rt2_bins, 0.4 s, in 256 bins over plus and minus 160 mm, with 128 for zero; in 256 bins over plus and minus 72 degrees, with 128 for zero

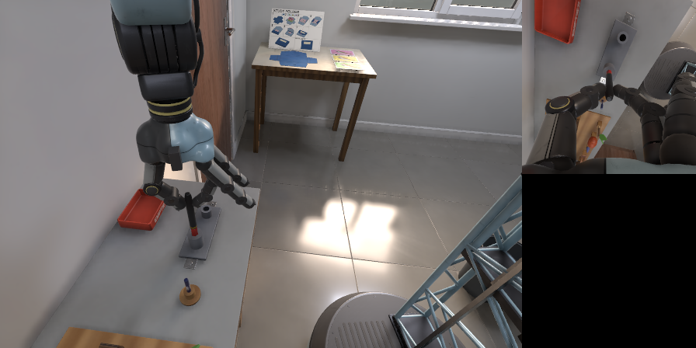R 648 -140 998, 0 0 -100, -99 -15 0, 9, tips 0 -17 175, 30 111 168, 0 15 178, -30 111 168. Camera 551 212 1353, -8 -76 -64, -100 7 4

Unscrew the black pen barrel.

0 129 128 129 128 128 197 255 128 128 128 128 126 129 128 128 128 128 126 129
